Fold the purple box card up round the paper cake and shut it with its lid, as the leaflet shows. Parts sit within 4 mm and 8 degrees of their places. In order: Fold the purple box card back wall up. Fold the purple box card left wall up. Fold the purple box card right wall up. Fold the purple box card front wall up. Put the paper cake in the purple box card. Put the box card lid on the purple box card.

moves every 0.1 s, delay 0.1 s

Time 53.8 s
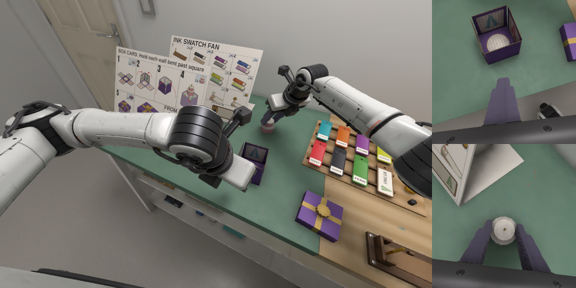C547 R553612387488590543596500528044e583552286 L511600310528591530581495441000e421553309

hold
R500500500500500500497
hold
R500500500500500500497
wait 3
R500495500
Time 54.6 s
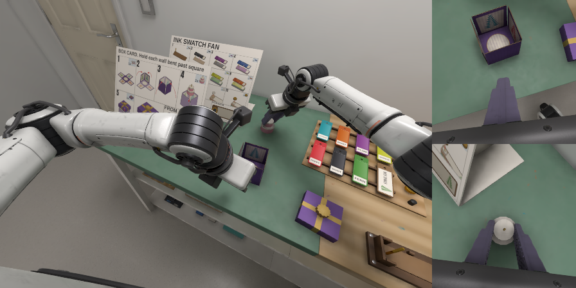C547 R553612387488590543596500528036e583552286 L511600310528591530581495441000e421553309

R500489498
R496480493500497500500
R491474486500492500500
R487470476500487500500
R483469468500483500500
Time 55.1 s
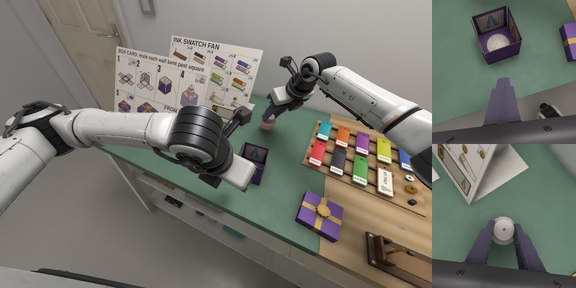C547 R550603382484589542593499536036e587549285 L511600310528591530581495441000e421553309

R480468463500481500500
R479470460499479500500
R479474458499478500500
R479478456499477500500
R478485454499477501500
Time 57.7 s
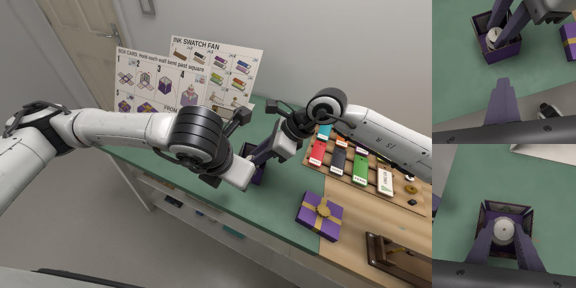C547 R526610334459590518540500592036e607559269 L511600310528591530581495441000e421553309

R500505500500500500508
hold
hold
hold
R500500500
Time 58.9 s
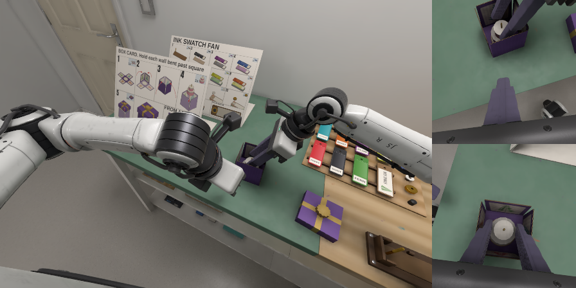C547 R526607333459590518540500592044e607558270 L503603309525592530580497441000e414554307

R507470494499505500514 L478510496500501503500
R515480487498510500500 L489505498
R522489482498516500520
R526496478498520499500
R527501477497521499508
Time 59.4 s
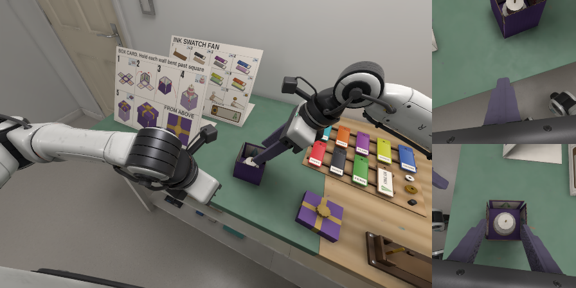C547 R532594328462590523554501584064e613552266 L493607307523593529580500439000e405555302

R525503479497521499500
R523503481497522499508
R522504482497522499500
R521505483496522499507
R520506484496522500500
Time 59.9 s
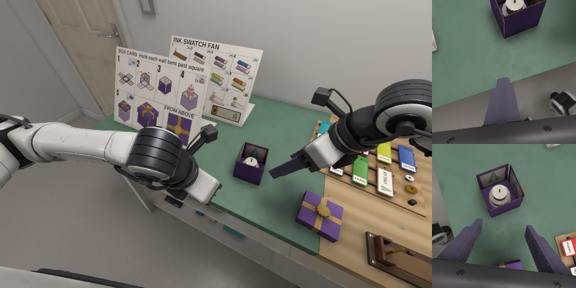C547 R546595317475592532583503556080e622551254 L493607307523593529580500440000e405555302

R518506485497522499508
R517507486497522499500
R517508487497522499508
R516508487497522499500
R515508486497523499507
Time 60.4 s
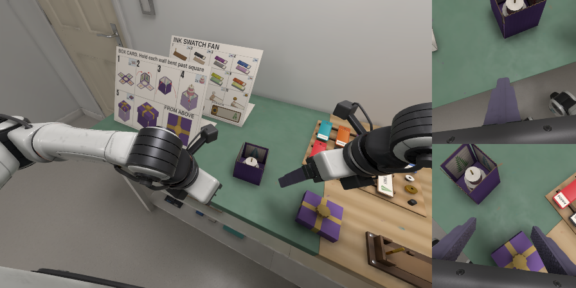C547 R556599309490594534599505516104e625551248 L493607307522593529580500440000e405555302

R515509487497523499500
R515509487497522499508
R515509486497522499500
R514509485497522499504
R514509486498521499500e501500498
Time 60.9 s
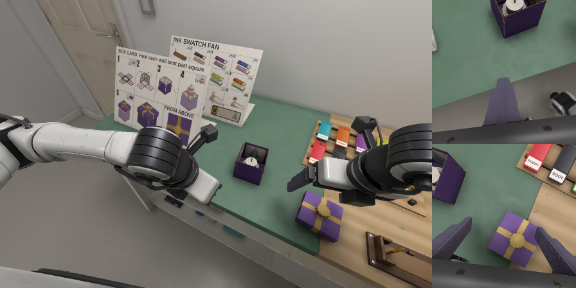C547 R564604302505595530596503474119e626553247 L493607307522593529580500440000e405555302

R513509486498519499500
R510507489498515499500
R506504493498510499500
R503502497
R501501499
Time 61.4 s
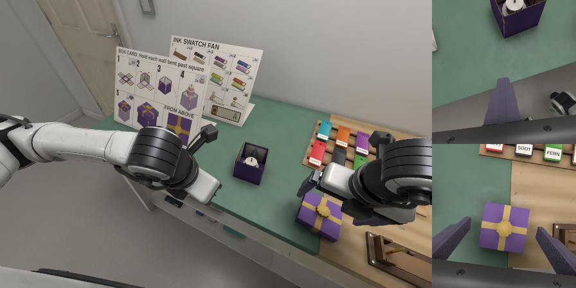C547 R570607295515596523583500445123e626554246 L493607307522593529580500440000e405555302

hold
hold
R500504500
R500509500
R500515500
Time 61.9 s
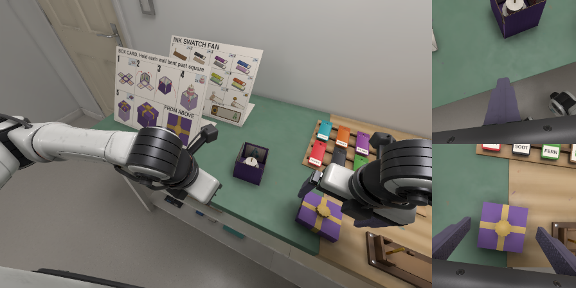C547 R570608295516596523583500444123e626554245 L493607307522593529580500440000e405555302

R499519501
R499520500
R500518500
R500513500
R500508500
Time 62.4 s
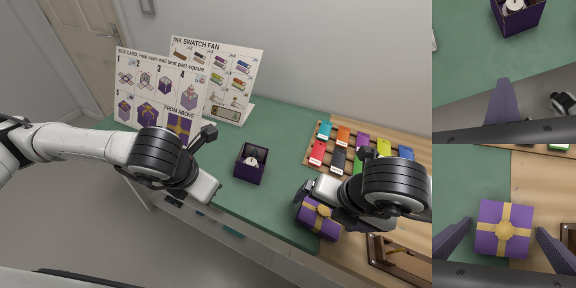C547 R570618295516596523583500444123e625558244 L493607307522593529580500440000e405555302

R500504500
hold
hold
R500500500500500501471
hold
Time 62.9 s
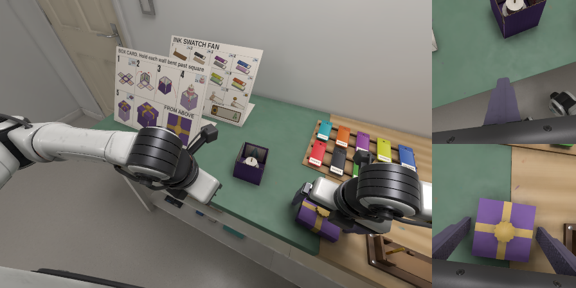C547 R570620295516596523583500444123e625559243 L493607307522593529580500440000e405555302

hold
hold
hold
hold
hold
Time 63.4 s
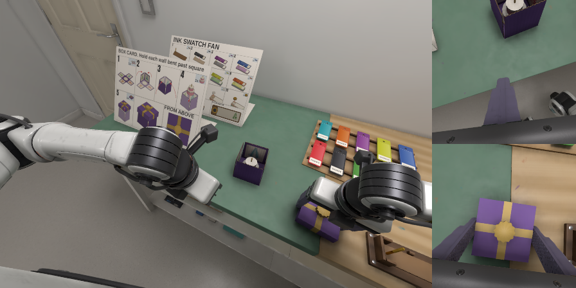C547 R570620295515596523583500444098e626558243 L493607307522593529580500440000e405555302

R500500500500500500494
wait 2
R500495500
R499489501
R494480506500499500500
R489473511500497500500
R482468518500495500500
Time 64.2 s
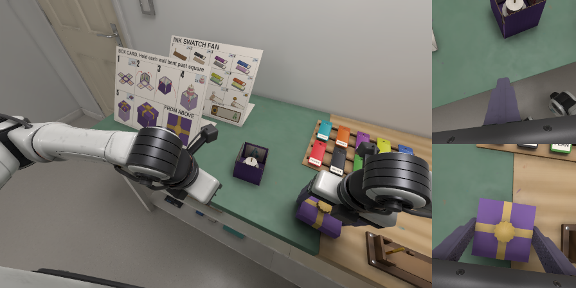C547 R568614297514596523584501445098e625557245 L493607307522593529580500440000e405555303

R476466523500494500500e485488535
R472468527500493500500e482479538
R470472529501494500500e480470537
R467479531501495501500e474475536
R464486532500496501500e471479534
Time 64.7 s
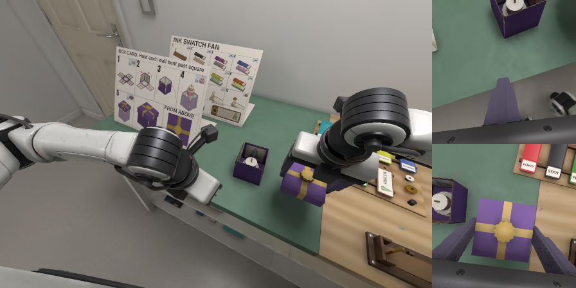C547 R555597311512596525589501455098e616548264 L493607307522593530580500440000e405555302

R462494533500497500500e466485533
R461498533501498500500e463492530
R462502532501498500500e462499526
R465504529e465500521
R473504522
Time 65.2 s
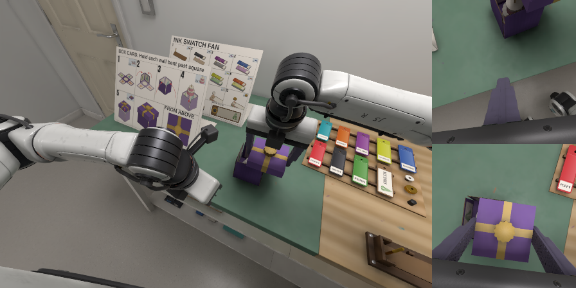C547 R534595328511596524591499459098e597541281 L493608307522593530580500440000e405556302

R482503514
R492502507
R498501502
hold
hold
R500501500
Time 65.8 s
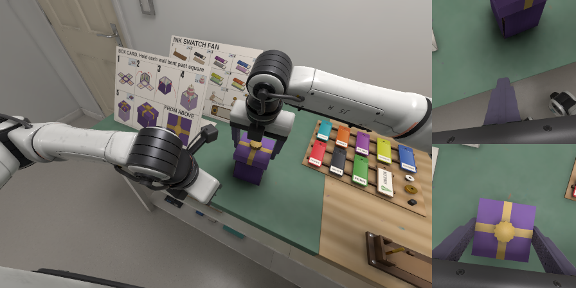C547 R527596333511596525591500459098e588541286 L493607307522593529580500440000e405555302

R500504500500499500500
R500506500
R500506500
R500505500
R501505500
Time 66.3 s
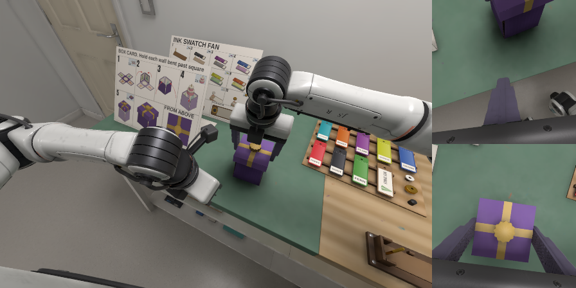C547 R527599333511596525592500460098e588542286 L493607307522593529580500440000e405555302

R500506500
R500506501
R500505501
R500505500
R500506500
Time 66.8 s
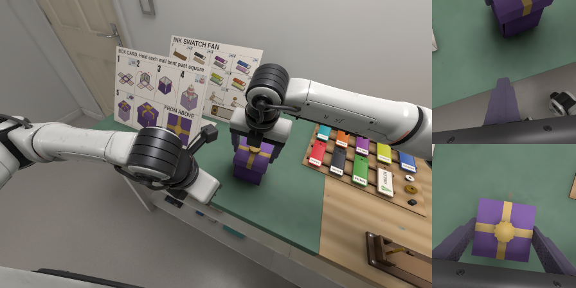C547 R527601334511596525592500460098e588544285 L493607307522593529580500440000e405555302

R500506500
R500506500
R500506500
R500505500
hold
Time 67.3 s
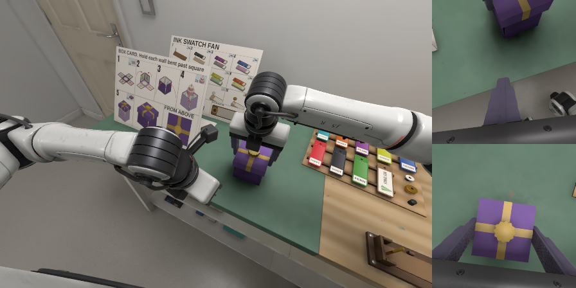C547 R527605334511596525592500460098e588545285 L493607307522593529580500440000e405555302

hold
R500502500500499500515
hold
hold
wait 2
R500499500
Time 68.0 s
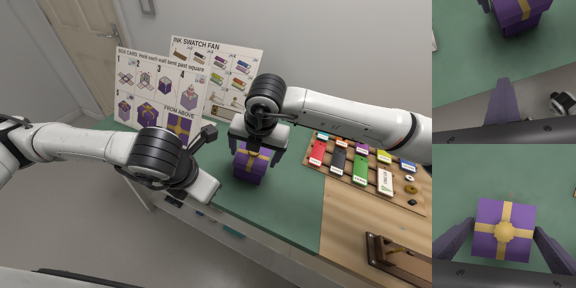C547 R527605334510596525592500461113e588546285 L493607307522593529580500440000e405555302

R500498500 L500500500500500500517
R500492500
R499485498 L500500500500500500533
R497475494
R495468490 L500500500500500500534
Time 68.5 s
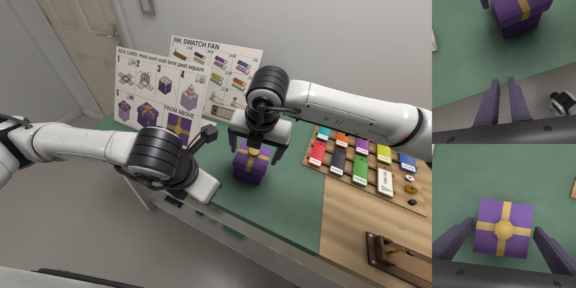C547 R527601333510596526592500461113e589544285 L493607307522593529580500440027e405555302

R494466487e496479503
R494469485e498470502 Le500500500
R495476487e499469500
R497485491e499476499
R498493496e500488499
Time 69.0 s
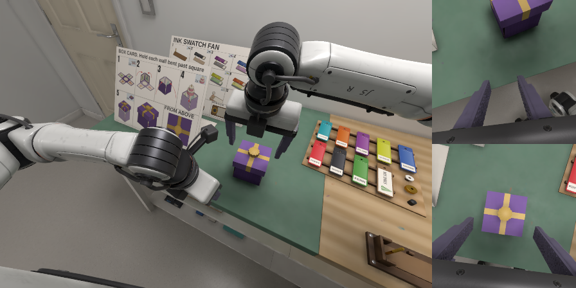C547 R524585326511596526592500461113e588532286 L493608307522593529580500440050e405556302

Re499496500
hold
hold
hold
hold
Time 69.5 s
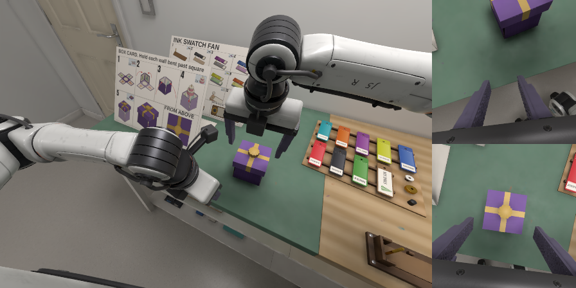C547 R524584326510596525592500461113e588528286 L493608307522593529580500440050e405556302

hold
hold
hold
hold
hold
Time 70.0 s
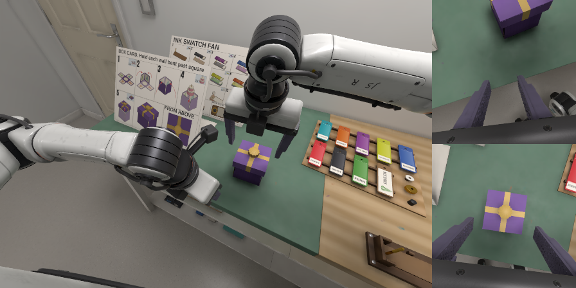C547 R524584326510596525592500461113e588528286 L493608307522593529580500440050e405556302

done
